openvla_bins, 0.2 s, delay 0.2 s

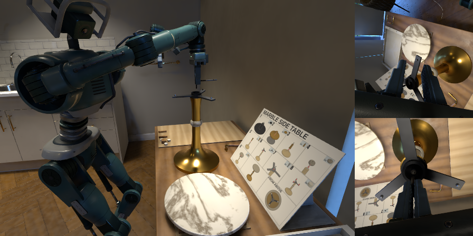R 89 -160 857, 6 94 33, -13 -32 94, 5. L -81 -258 914, 10 90 -42, -3 42 91, 26. Base. Camera 559, -4 -94 -35

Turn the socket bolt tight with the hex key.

128 133 131 128 128 128 0 128 128 128 128 128 128 60 128 128 128
